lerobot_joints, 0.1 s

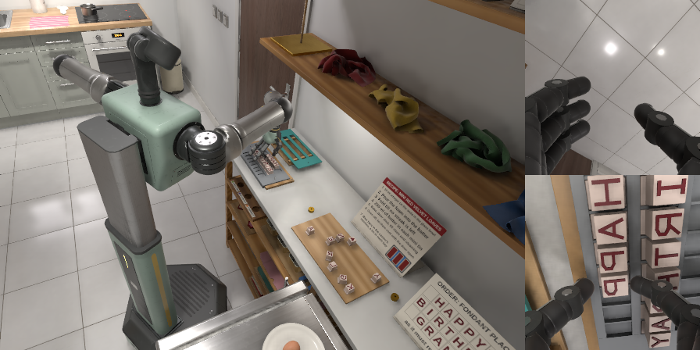R joints 94 5 -119 59 -68 21 -10, 623 -69 73, -6 2 -100, -91 41 6, 33, tips 0 -26 145, 23 95 136, 0 24 146, -23 97 134. L joints 52 98 -93 84 -50 9 -1, 250 699 -5, -1 0 -100, -19 98 0, 40, tips 0 29 145, 23 -28 147, 0 -28 147, -23 -28 147. Torso joints 805. Base. Camera -474 -857 1104, 60 45 -66, 64 -76 6
{"right_j1.pos": 93.9, "right_j2.pos": 5.1, "right_j3.pos": -119.3, "right_j4.pos": 59.0, "right_j5.pos": -67.5, "right_j6.pos": 21.0, "right_j7.pos": -9.5, "right_grip.pos": 26, "right_thumb_x.pos": 0.0, "right_thumb_y.pos": -26.3, "right_thumb_z.pos": 144.8, "right_index_x.pos": 23.0, "right_index_y.pos": 94.8, "right_index_z.pos": 135.8, "right_middle_x.pos": 0.0, "right_middle_y.pos": 23.9, "right_middle_z.pos": 145.6, "right_ring_x.pos": -23.0, "right_ring_y.pos": 96.6, "right_ring_z.pos": 134.1, "left_j1.pos": 52.4, "left_j2.pos": 98.4, "left_j3.pos": -93.3, "left_j4.pos": 83.8, "left_j5.pos": -50.3, "left_j6.pos": 8.7, "left_j7.pos": -0.5, "left_grip.pos": 32, "left_thumb_x.pos": 0.0, "left_thumb_y.pos": 29.5, "left_thumb_z.pos": 144.8, "left_index_x.pos": 23.0, "left_index_y.pos": -28.1, "left_index_z.pos": 146.6, "left_middle_x.pos": 0.0, "left_middle_y.pos": -28.1, "left_middle_z.pos": 146.6, "left_ring_x.pos": -23.0, "left_ring_y.pos": -28.1, "left_ring_z.pos": 146.6, "t1.pos": 804.6, "forward.pos": 0.0, "left.pos": 0.0, "turn_left.pos": 0.0}

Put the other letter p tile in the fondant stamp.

{"right_j1.pos": 93.8, "right_j2.pos": 5.1, "right_j3.pos": -119.3, "right_j4.pos": 59.1, "right_j5.pos": -67.5, "right_j6.pos": 20.9, "right_j7.pos": -9.4, "right_grip.pos": 29, "right_thumb_x.pos": 0.0, "right_thumb_y.pos": -26.6, "right_thumb_z.pos": 144.7, "right_index_x.pos": 23.0, "right_index_y.pos": 99.3, "right_index_z.pos": 132.7, "right_middle_x.pos": 0.0, "right_middle_y.pos": 28.2, "right_middle_z.pos": 146.1, "right_ring_x.pos": -23.0, "right_ring_y.pos": 101.4, "right_ring_z.pos": 129.6, "left_j1.pos": 52.4, "left_j2.pos": 98.4, "left_j3.pos": -93.3, "left_j4.pos": 83.8, "left_j5.pos": -50.3, "left_j6.pos": 8.8, "left_j7.pos": -0.5, "left_grip.pos": 32, "left_thumb_x.pos": 0.0, "left_thumb_y.pos": 29.3, "left_thumb_z.pos": 145.3, "left_index_x.pos": 23.0, "left_index_y.pos": -27.4, "left_index_z.pos": 147.0, "left_middle_x.pos": 0.0, "left_middle_y.pos": -27.4, "left_middle_z.pos": 147.0, "left_ring_x.pos": -23.0, "left_ring_y.pos": -27.4, "left_ring_z.pos": 147.0, "t1.pos": 804.6, "forward.pos": 0.0, "left.pos": 0.0, "turn_left.pos": 0.0}
